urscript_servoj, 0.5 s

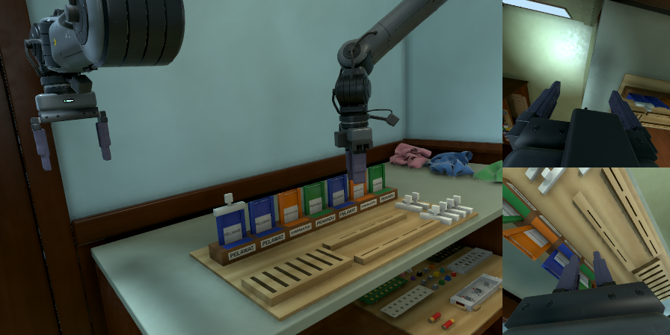R joints 40 51 -86 89 -52 -29 57, 350 -305 128, 0 0 -100, -87 49 0, 28. L joints 16 1 3 83 2 -100 -5, 526 276 259, 0 0 -100, 0 -100 0, 94. Torso joints 692. Base. Camera -225 380 349, 82 -54 -20, -56 -82 -9
servoj([0.7029, 0.8875, -1.4937, 1.5608, -0.9033, -0.4999, 0.9911]) # right
rq_move(179) # right
servoj([0.2847, 0.0209, 0.0481, 1.4541, 0.0434, -1.7396, -0.0949]) # left
rq_move(0) # left
set_torso([0.692])
set_base([0.000, 0.000, 0.0000])

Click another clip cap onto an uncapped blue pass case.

servoj([0.6957, 1.0459, -1.6418, 1.3996, -0.6618, -0.2641, 0.3070]) # right
servoj([0.2853, 0.0218, 0.0473, 1.4543, 0.0435, -1.7403, -0.0945]) # left
set_base([0.000, 0.000, 0.0003])
